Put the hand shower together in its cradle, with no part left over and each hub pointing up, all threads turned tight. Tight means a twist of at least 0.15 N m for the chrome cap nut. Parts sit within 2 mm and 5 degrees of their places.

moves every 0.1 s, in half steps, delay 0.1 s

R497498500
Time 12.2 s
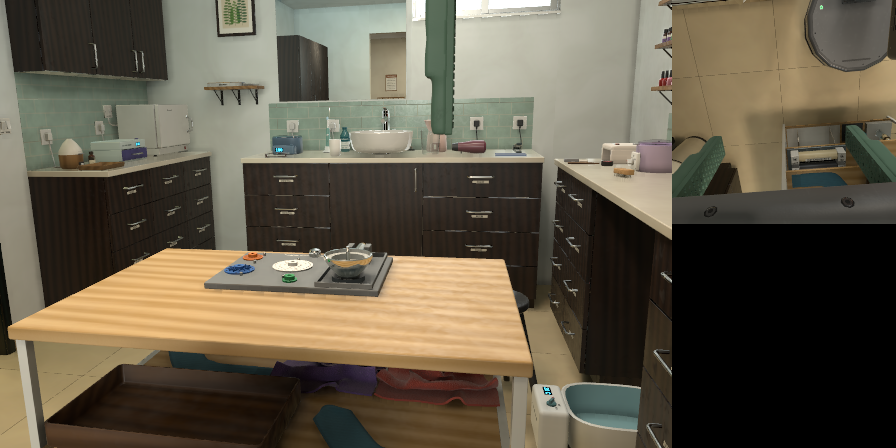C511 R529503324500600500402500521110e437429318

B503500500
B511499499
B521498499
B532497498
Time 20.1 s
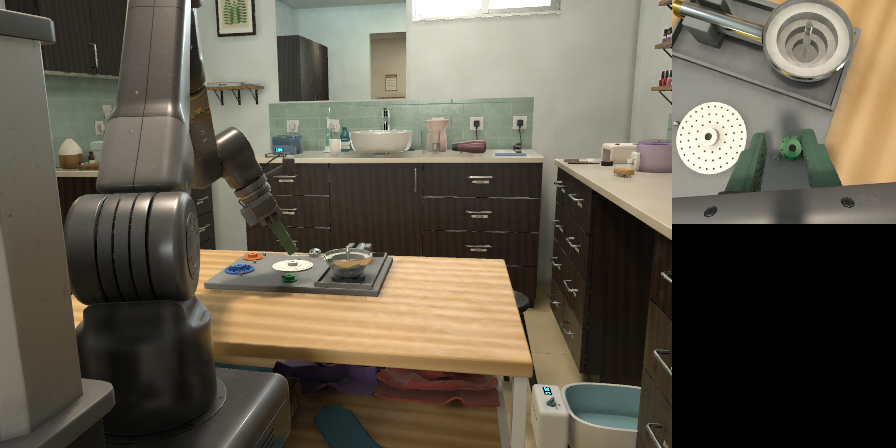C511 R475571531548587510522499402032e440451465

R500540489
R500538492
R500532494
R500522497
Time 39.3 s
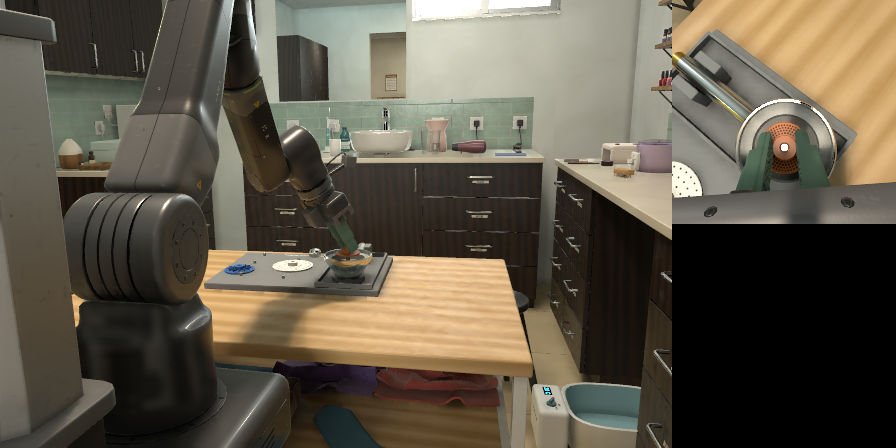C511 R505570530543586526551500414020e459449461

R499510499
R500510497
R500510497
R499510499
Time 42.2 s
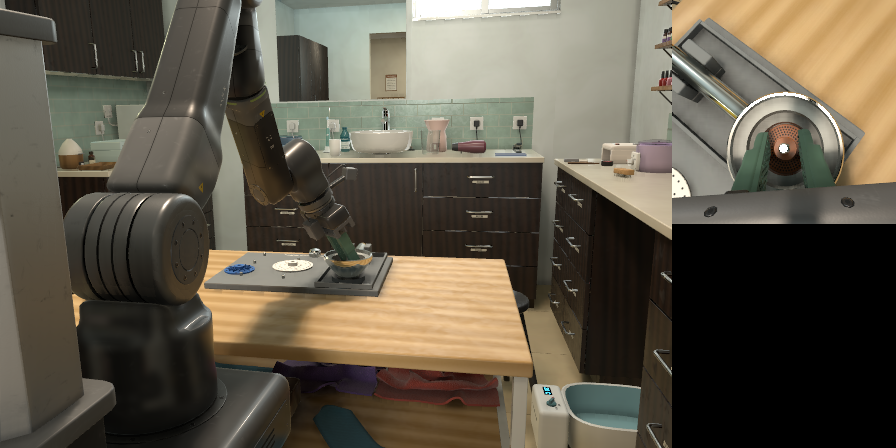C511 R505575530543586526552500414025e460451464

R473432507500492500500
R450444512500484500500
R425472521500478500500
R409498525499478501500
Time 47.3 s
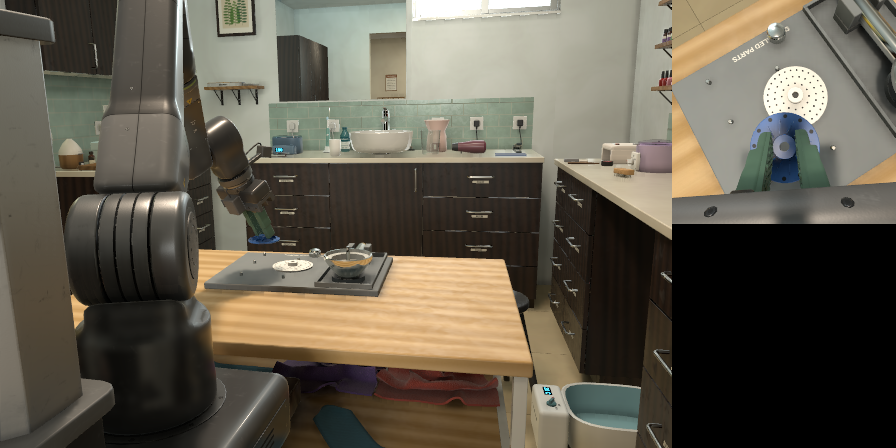C511 R463565545531588537576500435020e440447460

R602474461500522500500
R601474463500522497500
R599478464500522497500
R592484465500520500500
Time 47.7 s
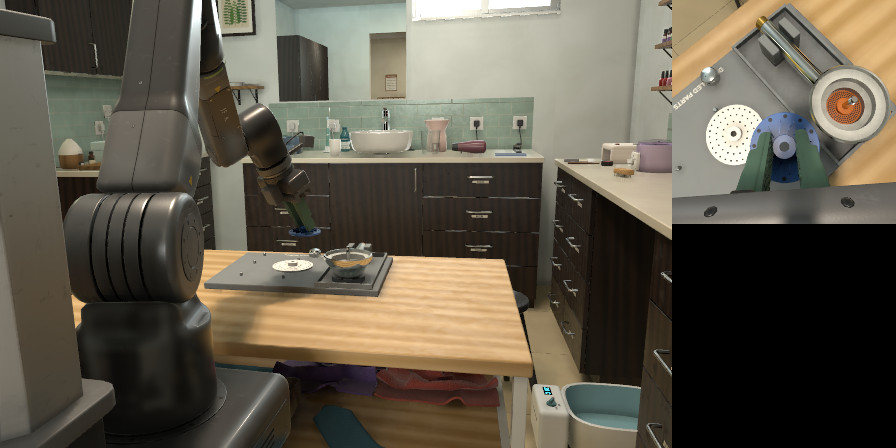C511 R486560537537588531564500423020e449444456

R581492468500518500500
R558512476500514500500
R534530486500510500500
R516530493
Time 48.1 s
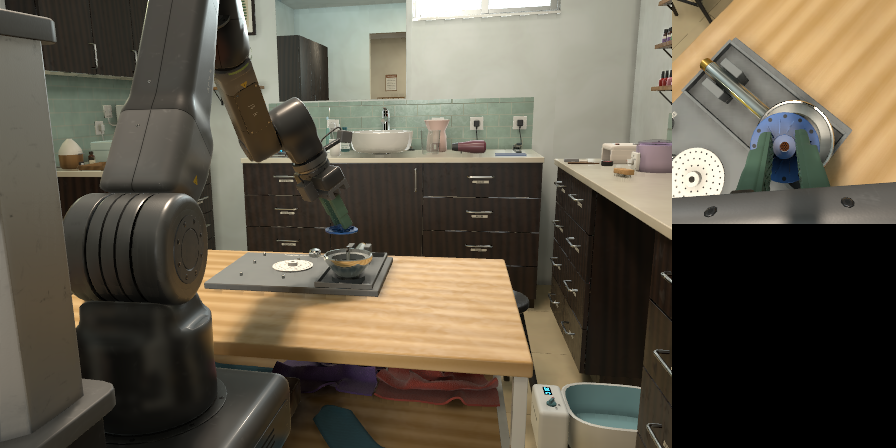C511 R503559530540588526553500415020e456444454

R504520496
R499510496
hold
hold
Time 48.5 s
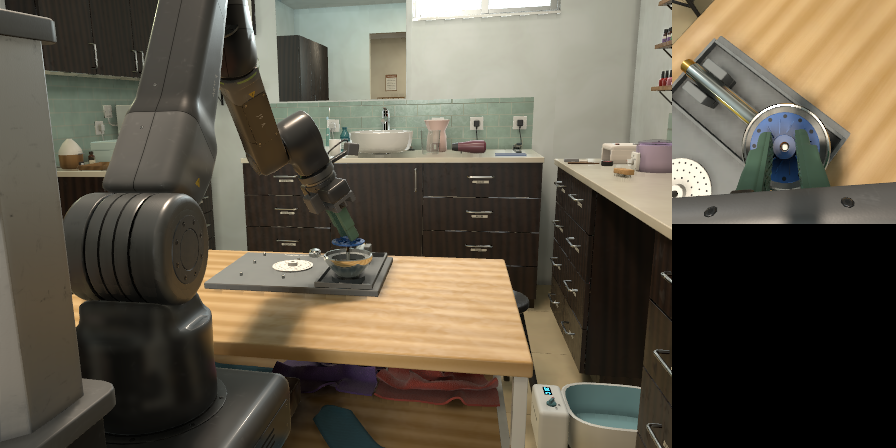C511 R505564529541588525552500414020e458446457

hold
hold
hold
R499498499
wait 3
R499500499
R499504499
R500508497
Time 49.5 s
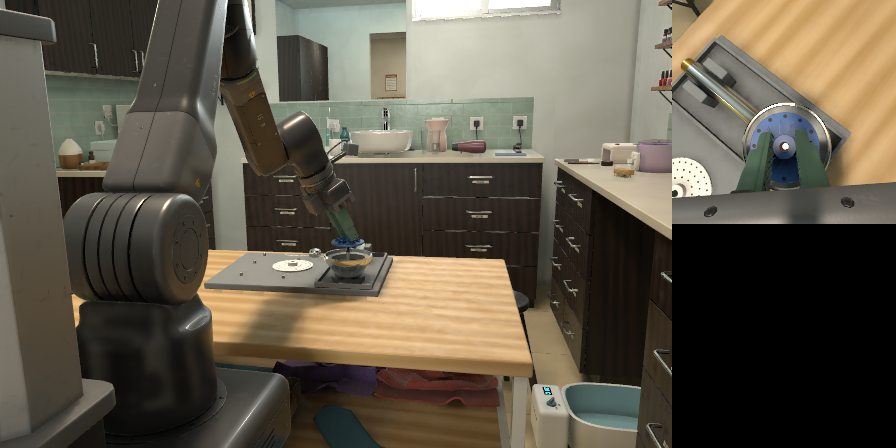C511 R505564530541588525552500414020e458446458

R500506497
R499506499
R499506499
R500508500
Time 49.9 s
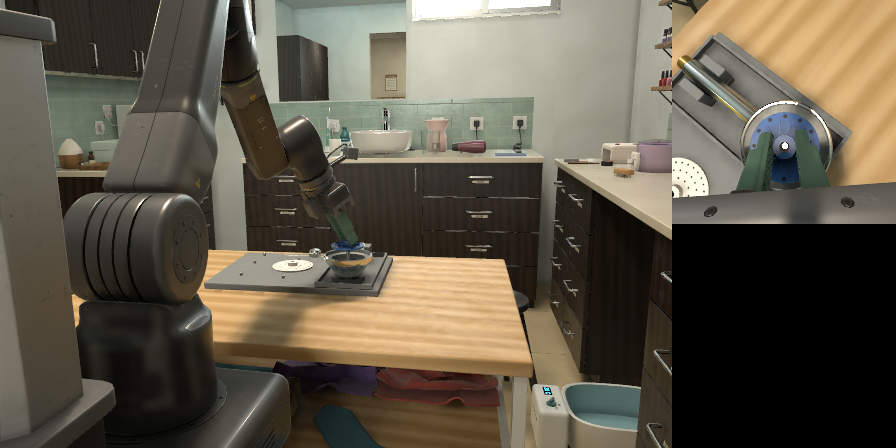C511 R505566529541588525552500414020e458447459

R501508499
R500510497
R500510497
R500508497
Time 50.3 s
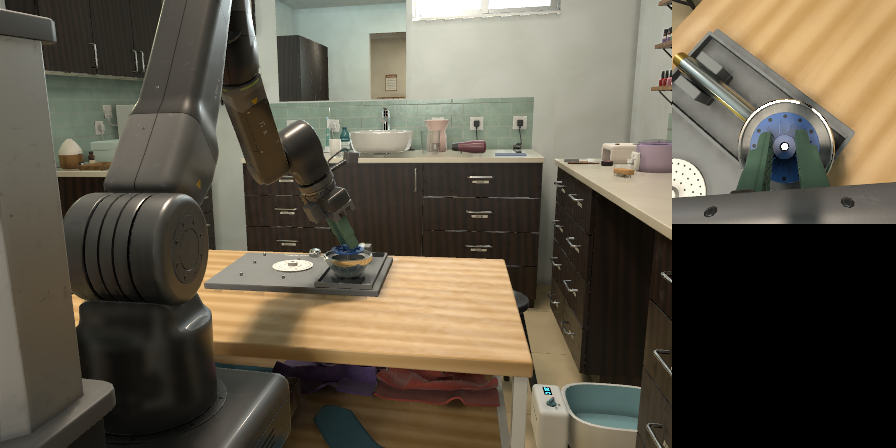C511 R505569530541588525552500414020e459448460

R499508499
R499508499
R499508499
R500510497
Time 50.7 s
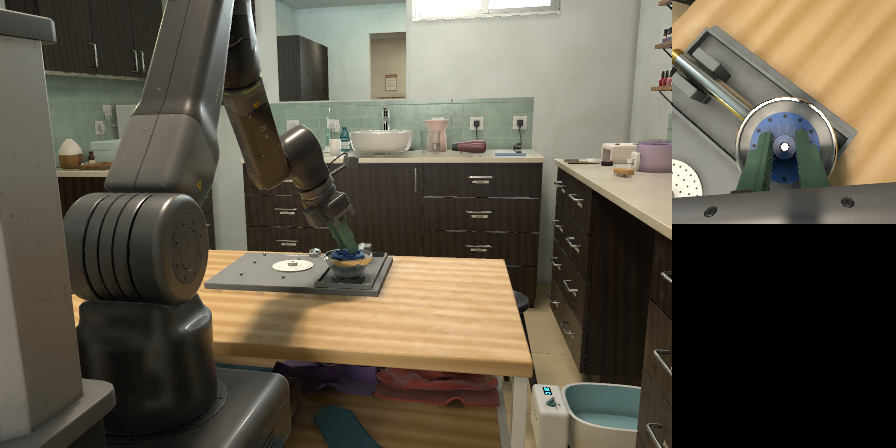C511 R505571530541588525552500414020e459449461

R500510497
R500508497
R499508499
R499508499
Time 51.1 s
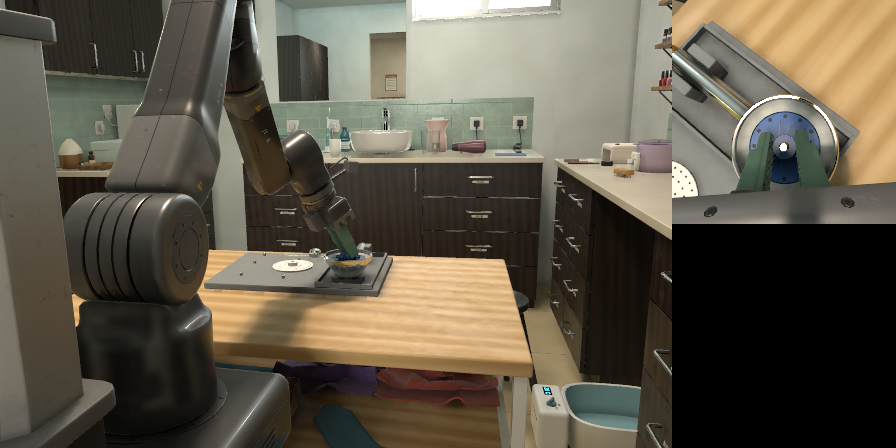C511 R505573529541588525552500414020e460450463

R499508499
R501504499
R501502499
R499500499
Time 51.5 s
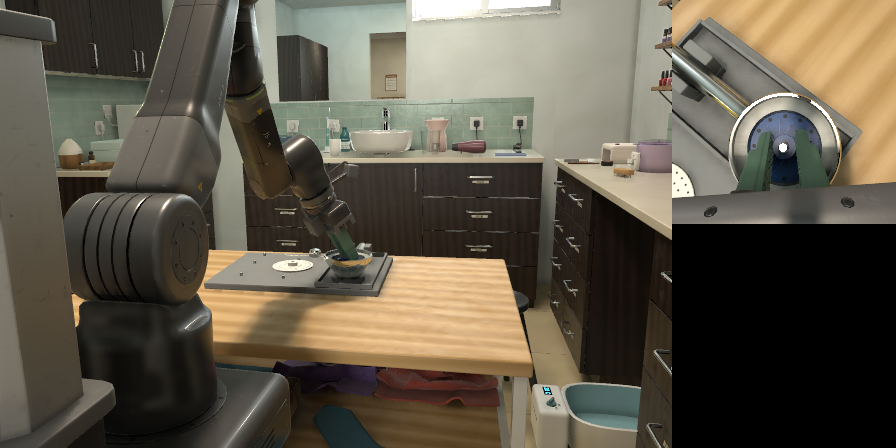C511 R505575529541588525552500414020e460451464

hold
R499498499
R499498499500500500512
hold
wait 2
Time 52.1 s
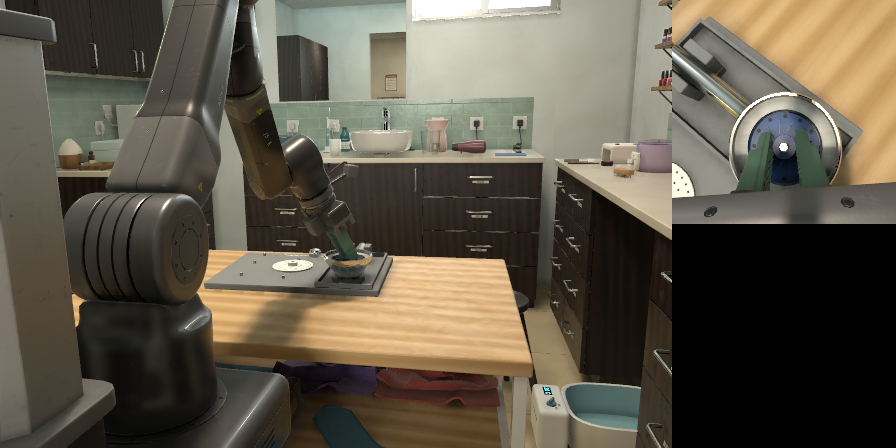C511 R505575530541588525552500414020e460451464

hold
hold
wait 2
R500488497
R500476497
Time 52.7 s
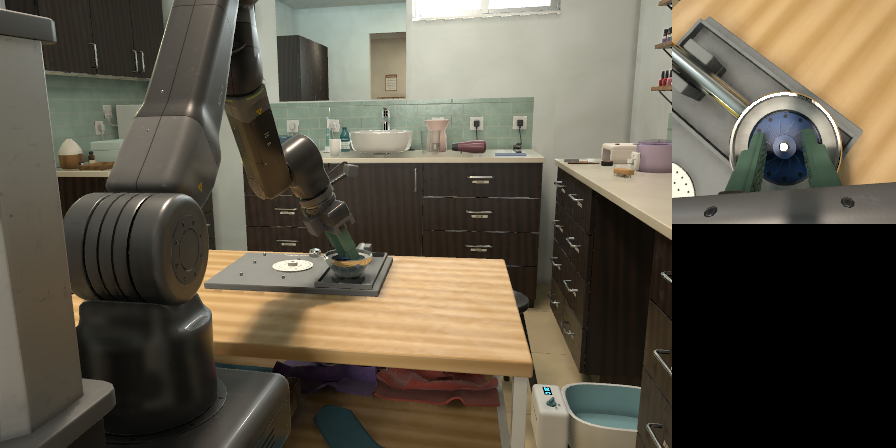C511 R505575529541588525552500414032e460451464

R497462500
R493458504
R476470515501494499500
R455488528501488499500
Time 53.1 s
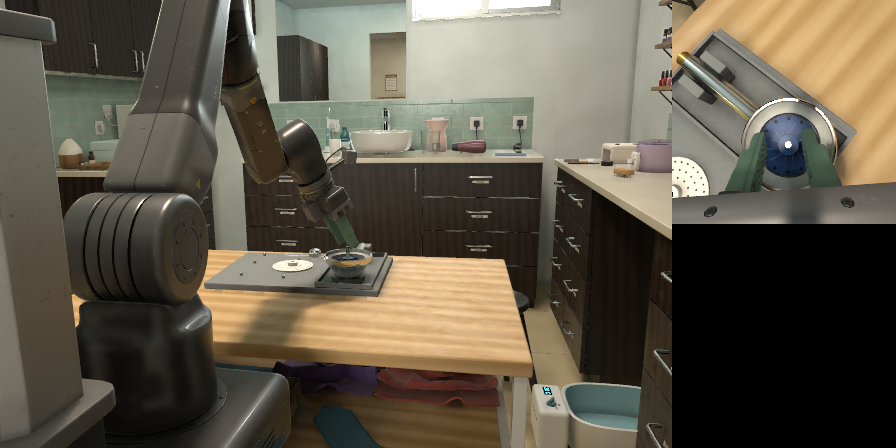C511 R504567530541588525552500415032e458447460

R435500542500484500500
R423504550500480500500
R418506553500478500500
R419506555500478500500
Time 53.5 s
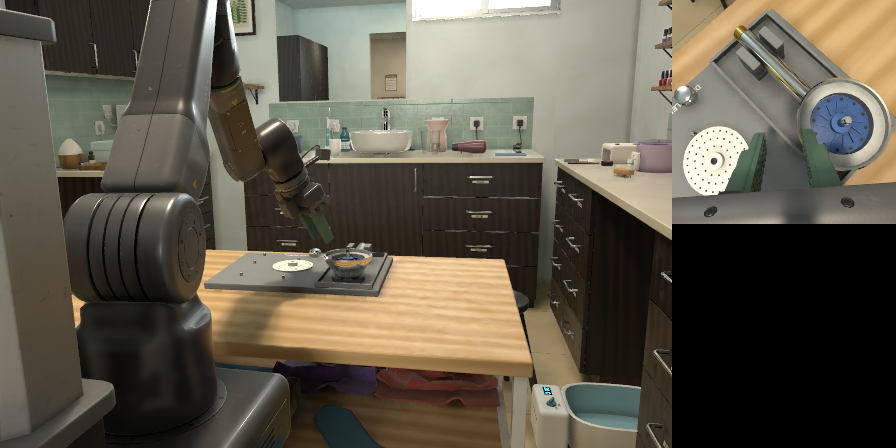C511 R489567540538587531563500422032e452448462

R426512550500480500500
R437520545500480500500
R462530535501484501500
R484536524501490501500
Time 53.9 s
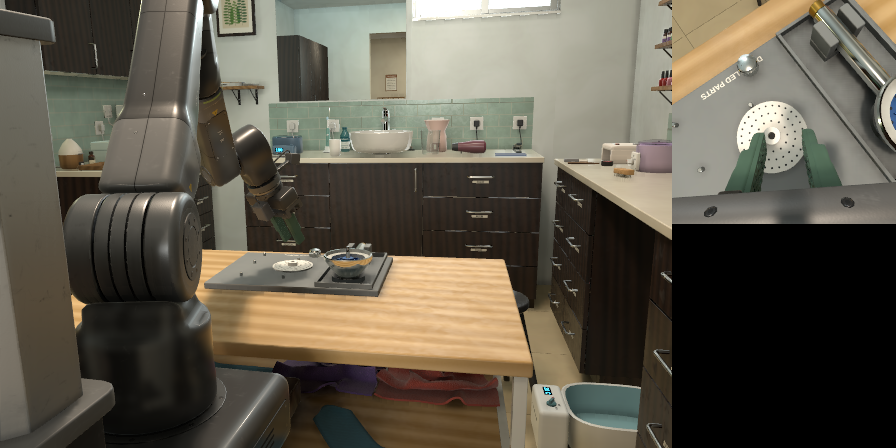C511 R474571551533587536574499433032e445453468

R497530511
R501516504501498499500
R503506500
hold
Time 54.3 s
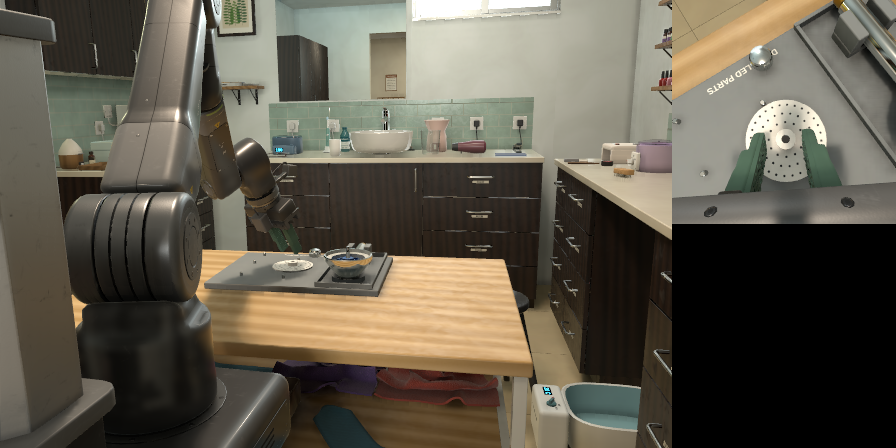C511 R473577554532587537576499435032e444457473

hold
R500498497
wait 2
R500506500
R501514501
R506522503
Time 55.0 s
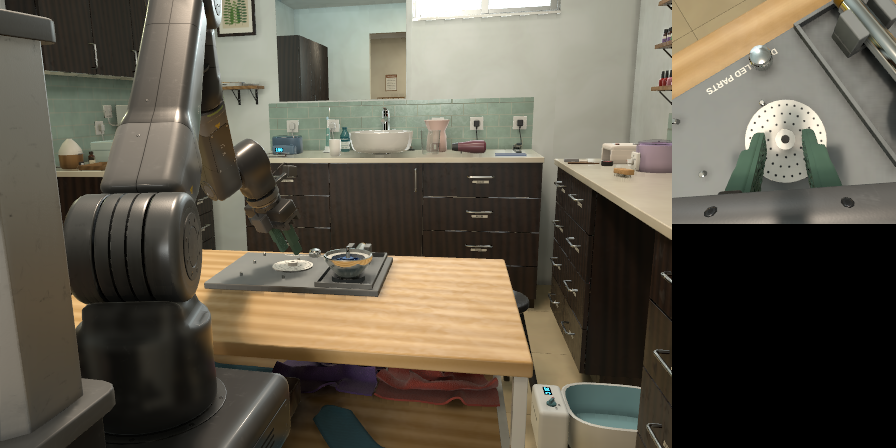C511 R473577554532587537576499435032e444458473

R507524504
R504520504
R501512501501500501484
R501506499
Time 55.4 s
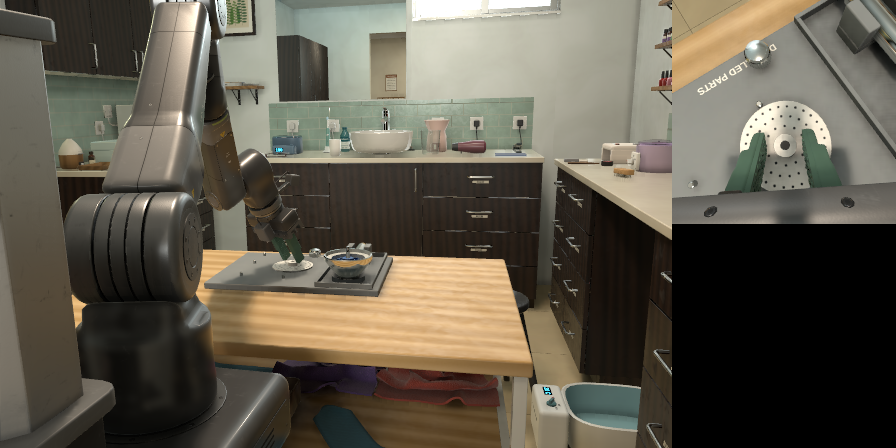C511 R474582556532587537576499435032e445461476

R501502499500500500500
hold
hold
hold
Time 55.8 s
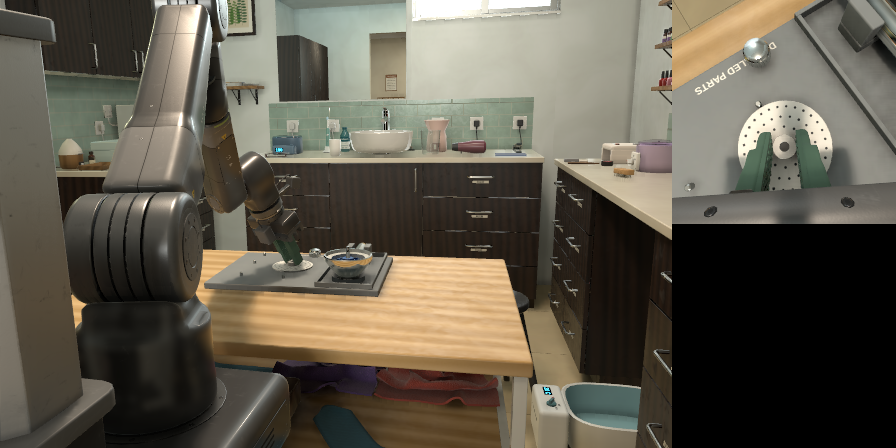C511 R474583556532587537576500435021e446462477

R500486497500500500494
R501470496
R511446489500506500500
R526430478500514500500
R546430461500520500500
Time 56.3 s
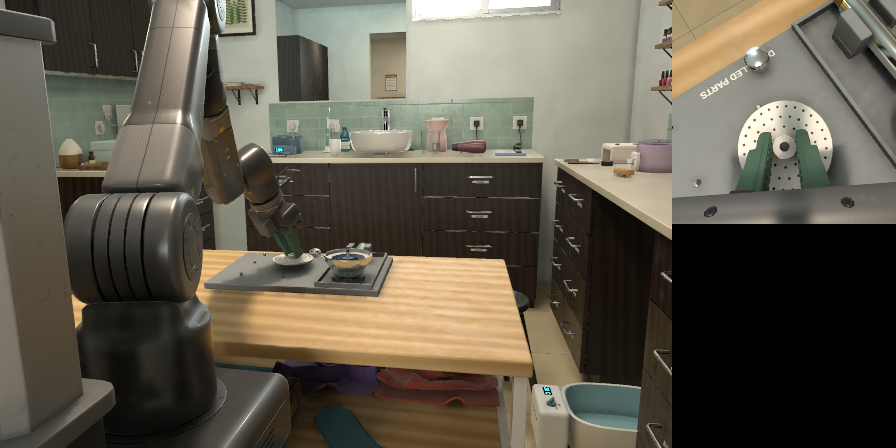C511 R475577555532587537575500434021e445458473

R561440445500522500500
R574456435500522500500
R577468433500522500500
R574474435499520499500
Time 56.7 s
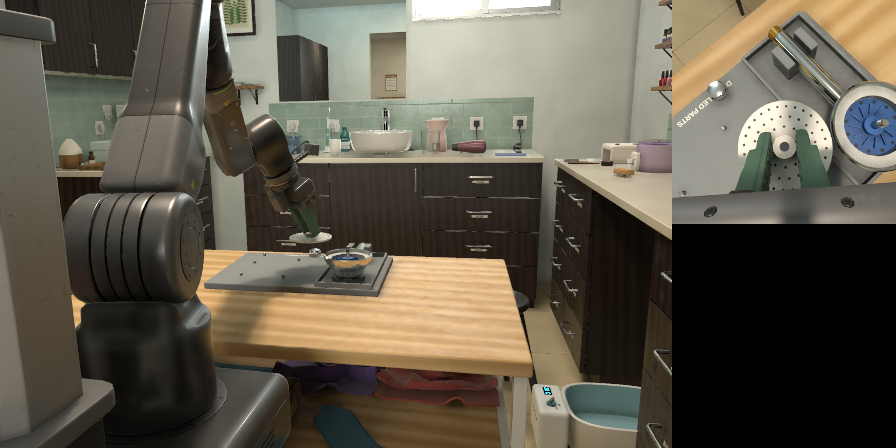C511 R488564544537587532564500423021e450449463

R568478441499516499500
R554494452500514500500
R538512465500510500500
R520518480
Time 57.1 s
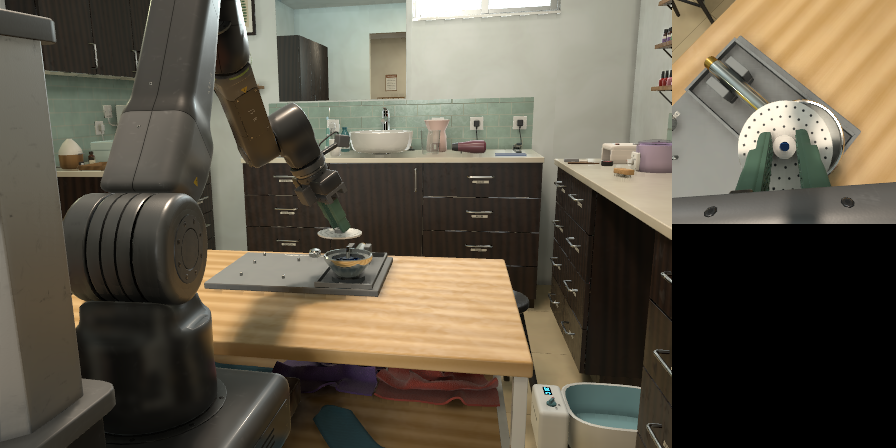C511 R502561532541587526553500416021e456445456

R506516492500502500500
R500510497
hold
hold
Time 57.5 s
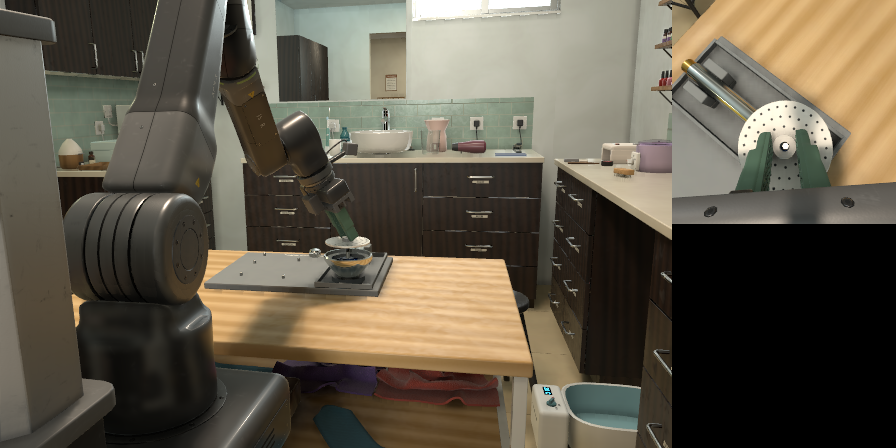C511 R505564530542587525551500414021e458446457

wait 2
R499502499
R499506499
R500508497
R501508499
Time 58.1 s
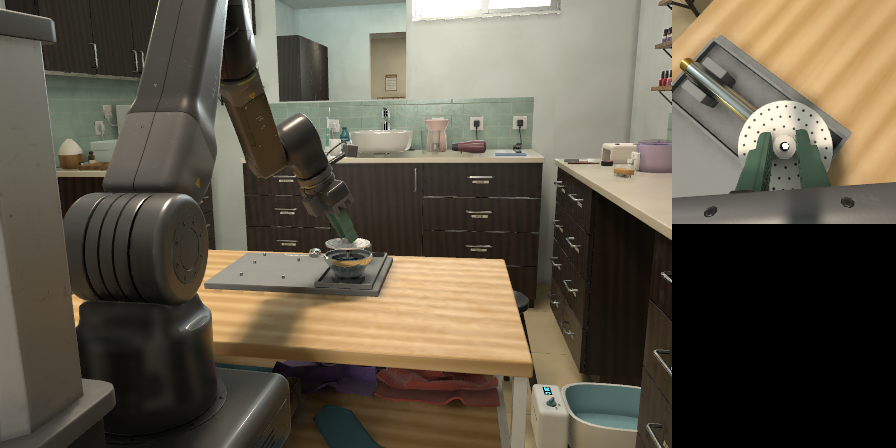C511 R505565530542587525551500414021e458446458

R500508497
R499508499
R499508499
R500510497
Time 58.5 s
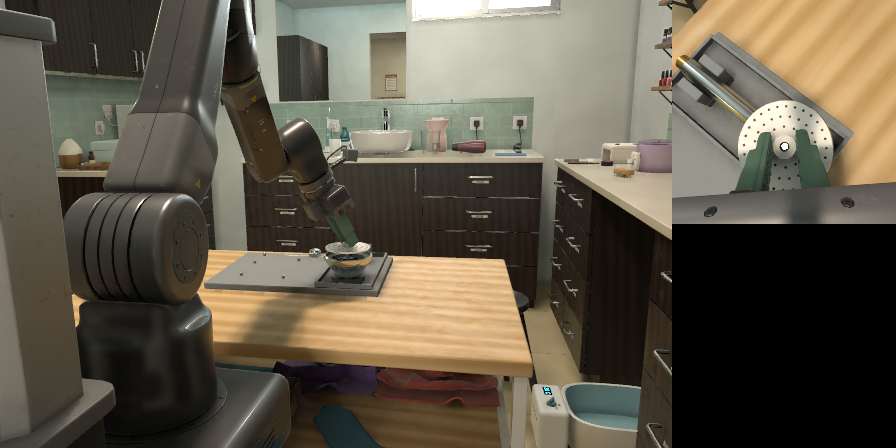C511 R505567530542587525551500414021e458447459

R500510497
R500510497
R499508499
R499508499
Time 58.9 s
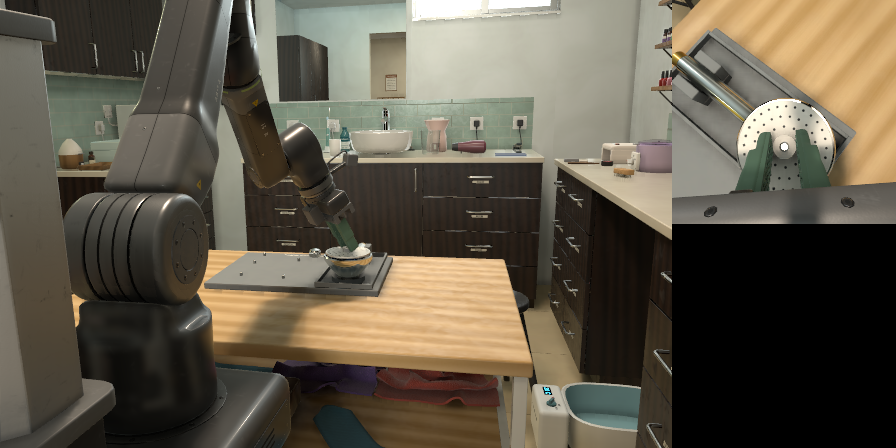C511 R505570529542587525551500414021e459448461

R499508499
R500506497
hold
hold
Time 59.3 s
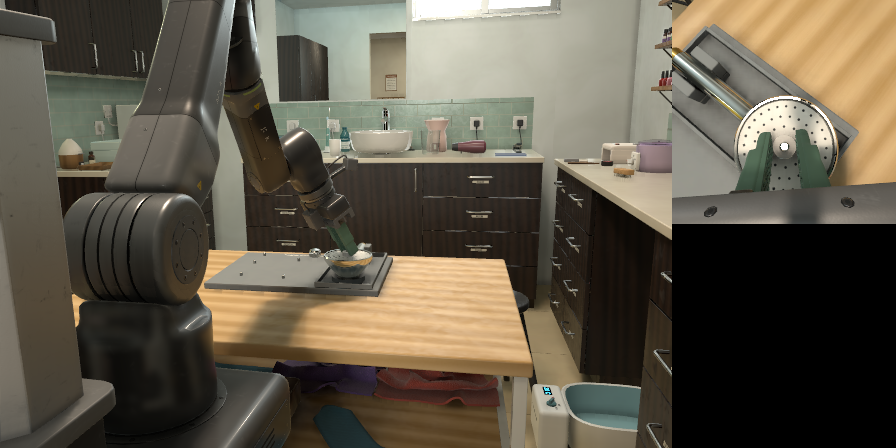C511 R505572529542587525551500414021e459449462

hold
R500498500500500500511
hold
hold
hold
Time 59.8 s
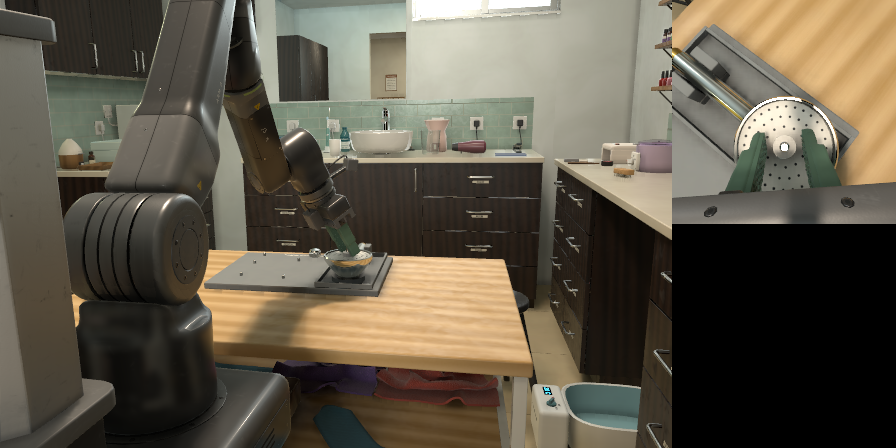C511 R505572530542587525551500414032e459449462

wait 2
R499486499
R497472503500498500506
R493462518494492503500
R484464535487484510500
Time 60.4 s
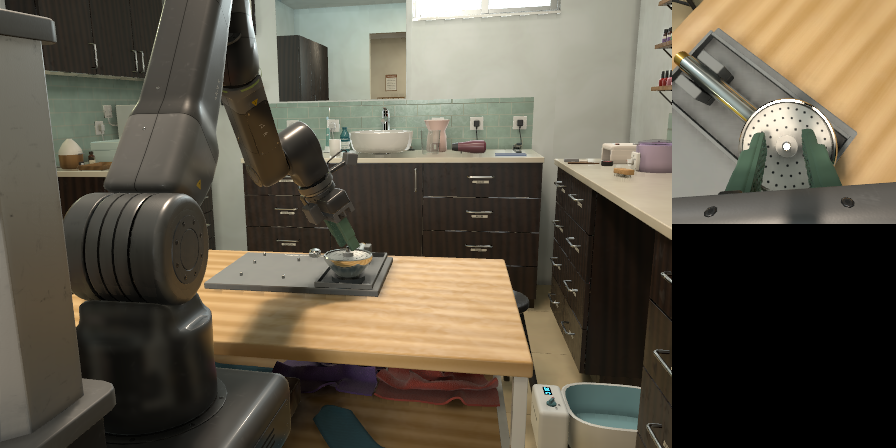C511 R505568530541588525553500415032e459448461

R473484555484478515500
R466506570481474518500
R463518579481474518500
R463520582481474518500
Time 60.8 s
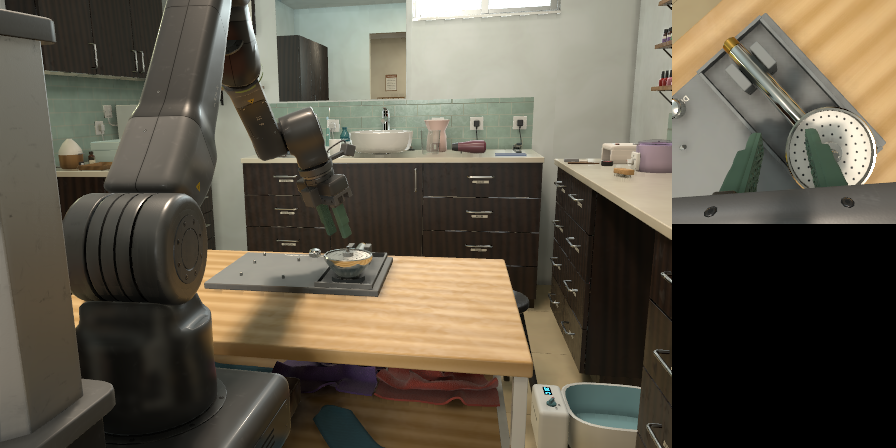C511 R499566544527594519566496425038e457451465

R464520580481472518500
R465520579481472518500
R465520579481474518500
R466520576483474517500
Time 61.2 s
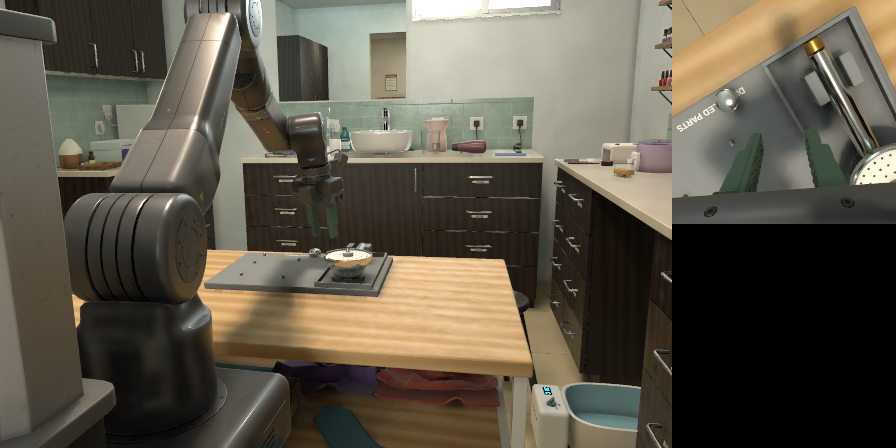C511 R491571562510599509581497441038e458465479

R471520565487480515500
R480520551491486511500
R487518530
R494516511
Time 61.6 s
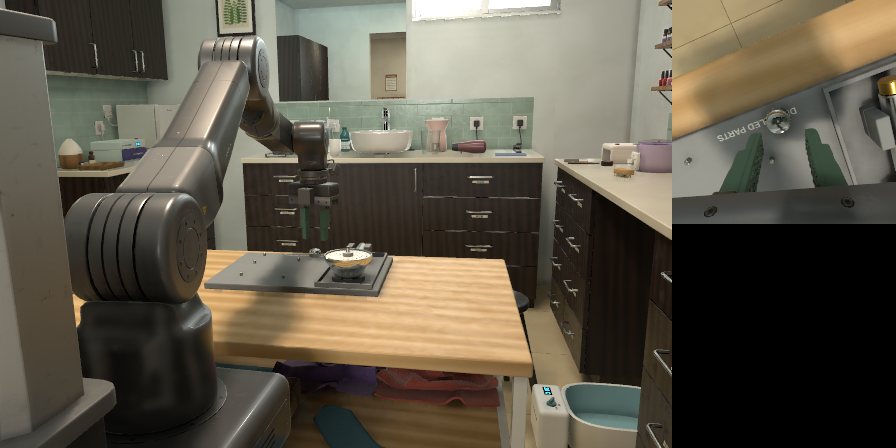C511 R485576575500600500588500453038e458483492

R499508501
hold
R501498499500500500500
R500498497
R500500497
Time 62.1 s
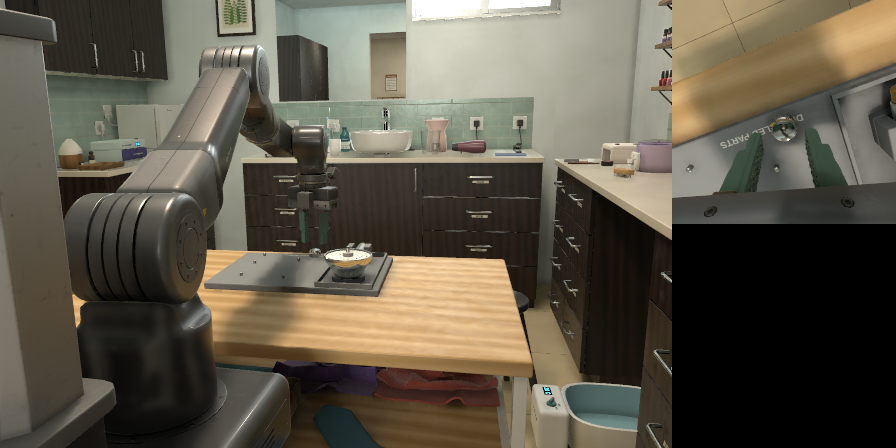C511 R485578576500600500588500453038e458486493

R499506499
R500516500
R500524500
R500528497
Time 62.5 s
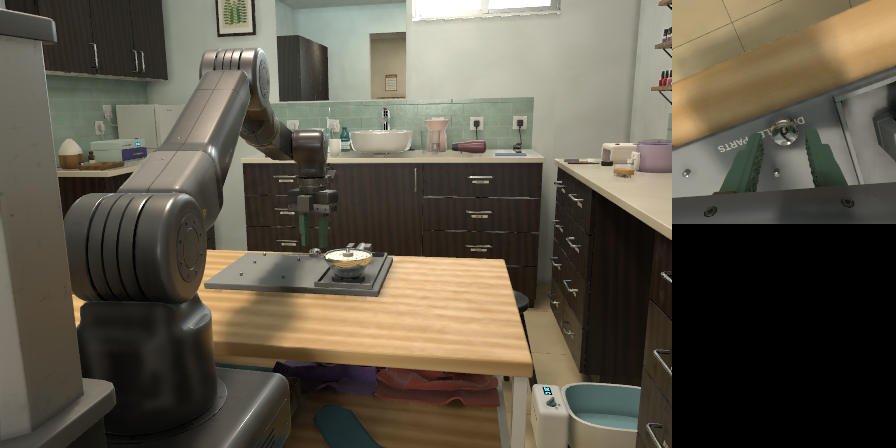C511 R485581576500600500588500453038e458487494

R500522497
R500514497
hold
R499500499
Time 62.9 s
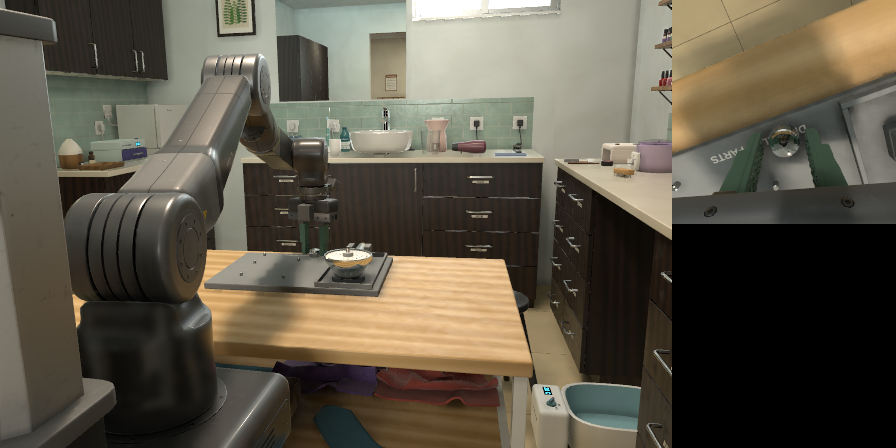C511 R485585576500600500588500453038e458490495

R500498500500500500462
hold
hold
R500498497
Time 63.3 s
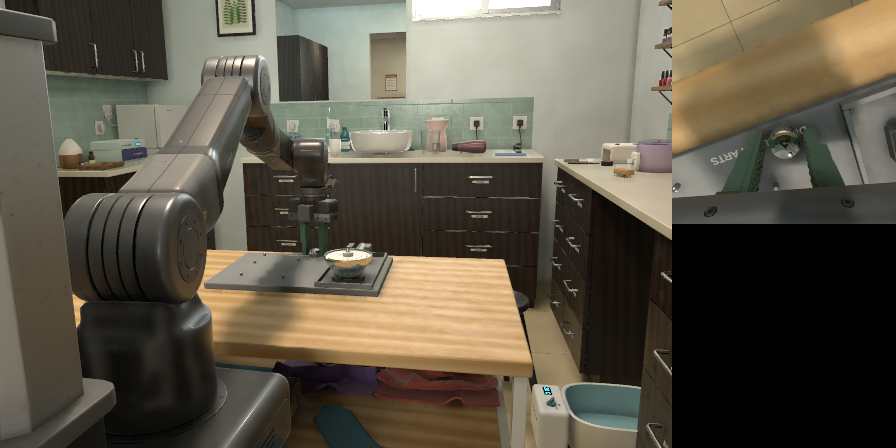C511 R485585576500600500588500453026e458490495

hold
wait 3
R500484497
R501468493
R506444483500502500500
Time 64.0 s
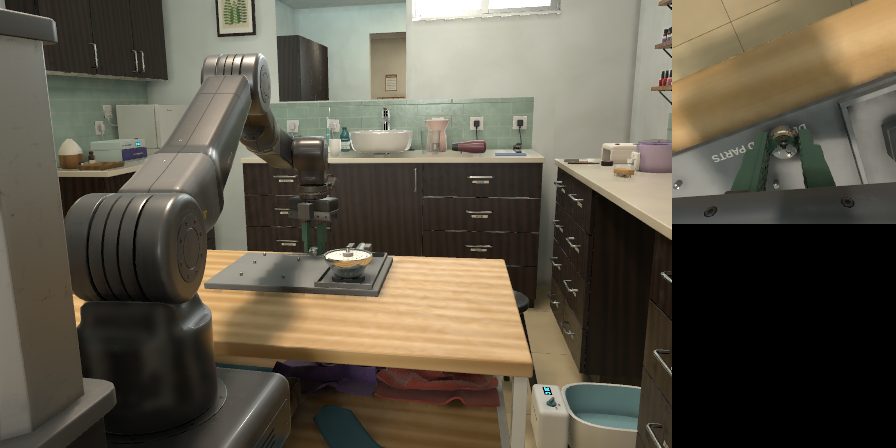C511 R485583576500600500588500453025e458489495

R512430466500504500500
R523432441500504500500
R532446418500506500500
R536462406500506500500
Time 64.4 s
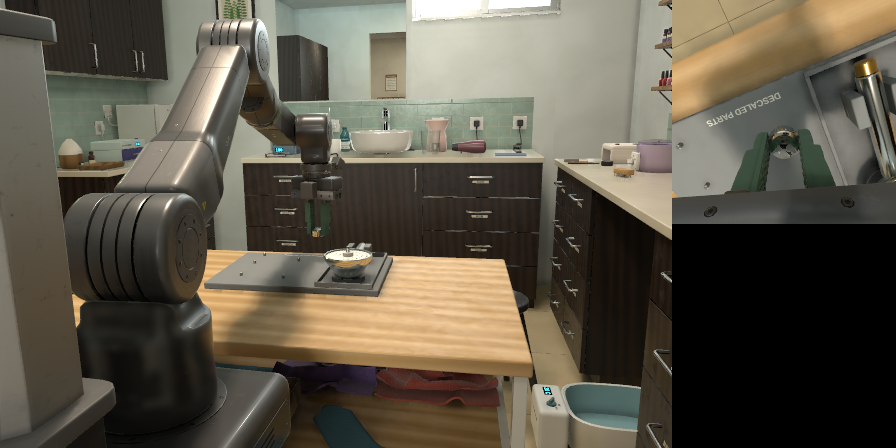C511 R489570567500600500587500450025e459477488

R537474401500504500500
R539480400499504499500
R537478401497506500500
R535480410
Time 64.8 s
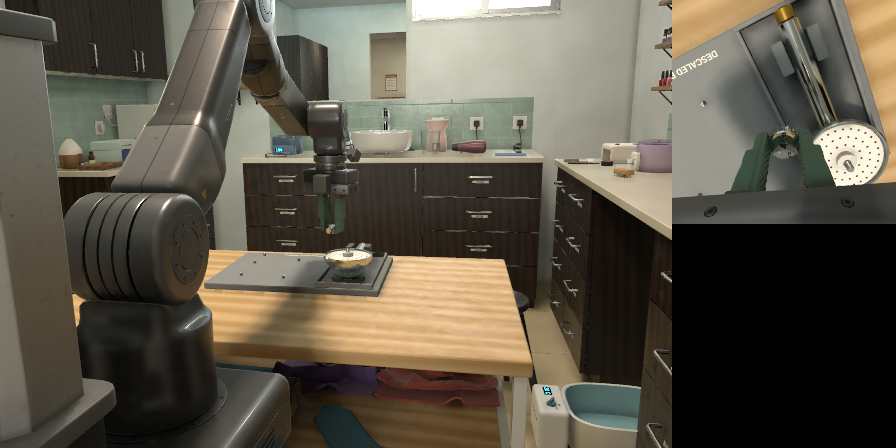C511 R497564546500600500585500447025e463460474

R532486421500504500500
R523500441
R513512459
R506520477
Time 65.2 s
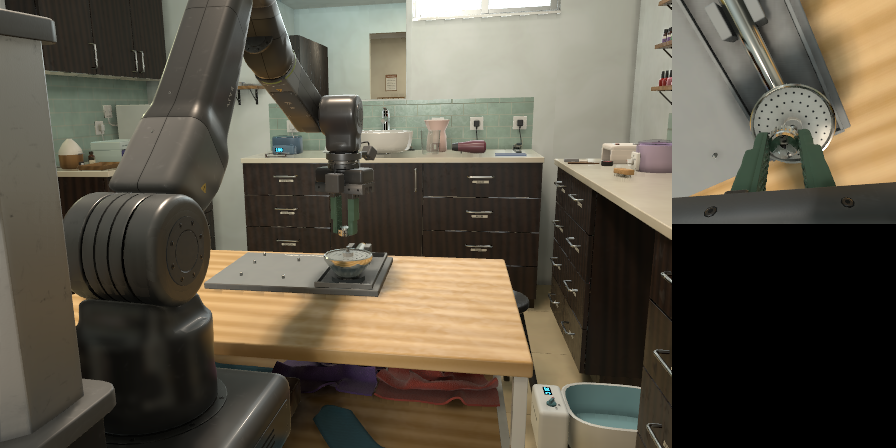C511 R503563530500600500583500445025e466452464

R503518492
R500510497
R499502499500502500500
hold
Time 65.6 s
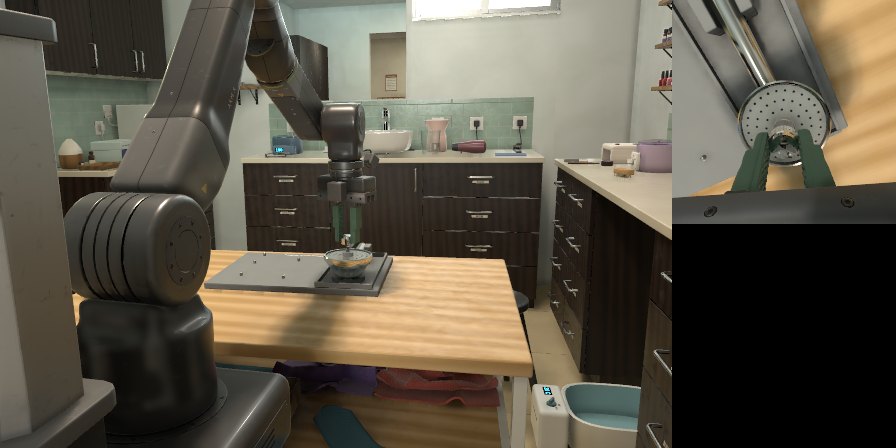C511 R504566529500600500583500445025e466452464

hold
hold
R500502497
R501506499
R500506500
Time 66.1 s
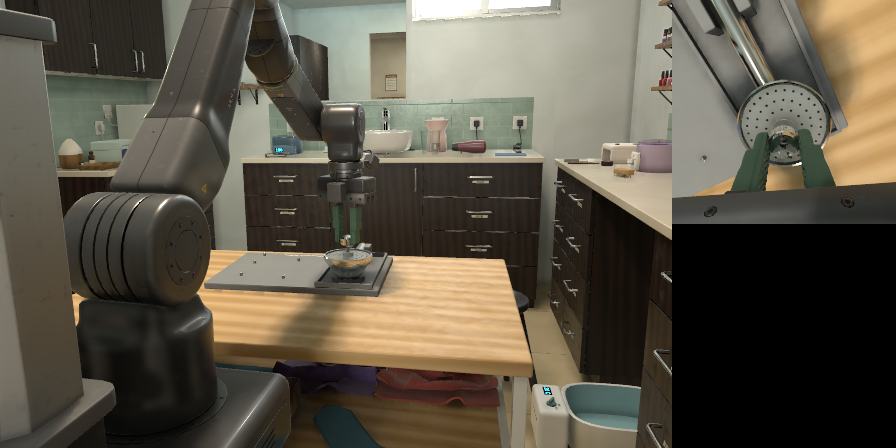C511 R504567529500600500583500444025e466452464

R499506499
R499508499
R499508499
R499508499
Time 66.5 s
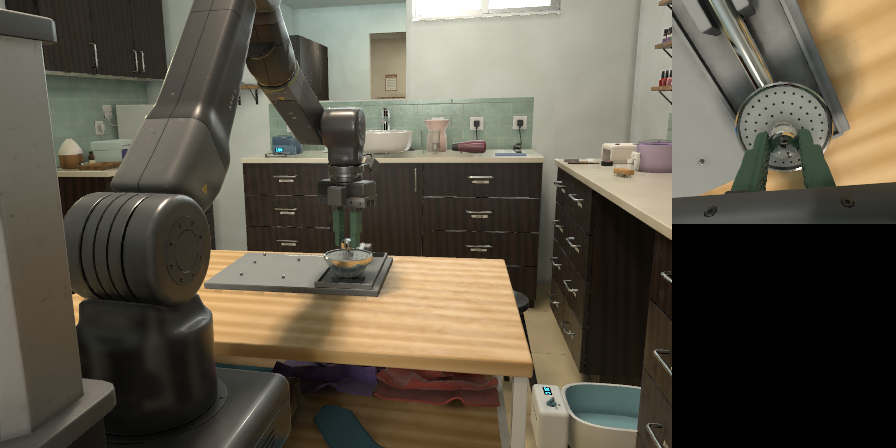C511 R504569529500600500583500444025e467453465

R500508497
R500506497
R500506497
R499498499
hold
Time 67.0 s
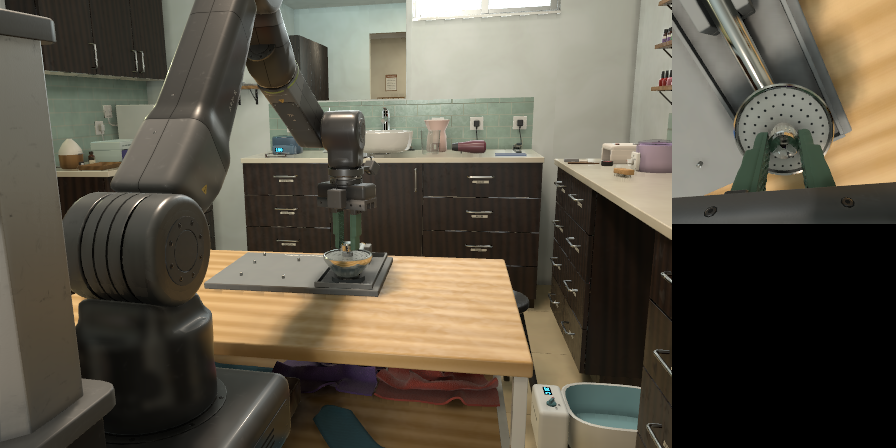C511 R504570529500600500583500444025e467454466

hold
R500498497
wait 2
R500500497500502500500
R500502497500512500500
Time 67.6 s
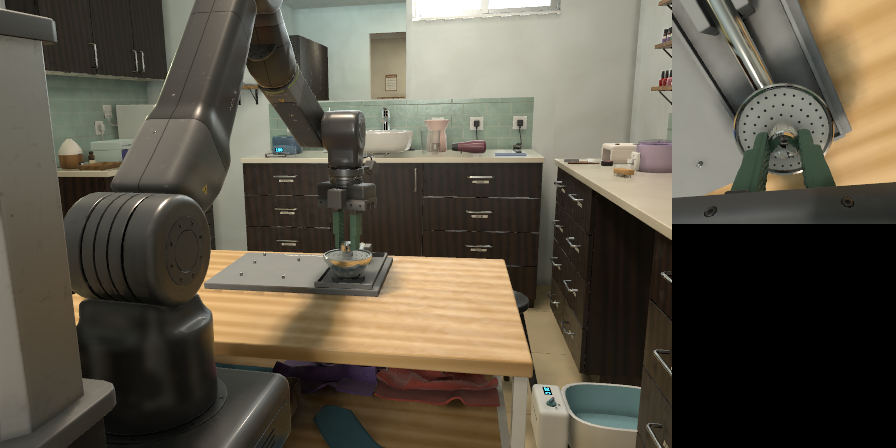C511 R504570529500600500583500444025e467454466

R500502497500550500500
R500502497500588500500
R500502497500606500500
R500502497500608500500
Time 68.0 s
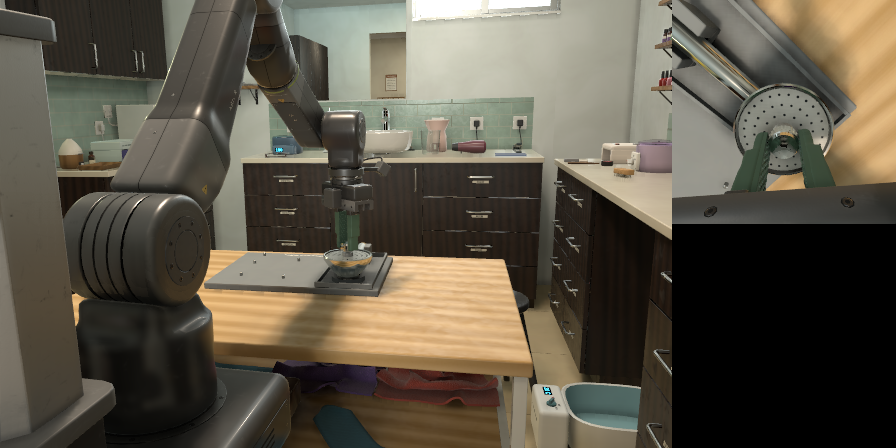C511 R504570529500600500550500413025e467454466

R500502497500608500500
R500502497499610499500
R500502497499610499500
R500502497500608500500
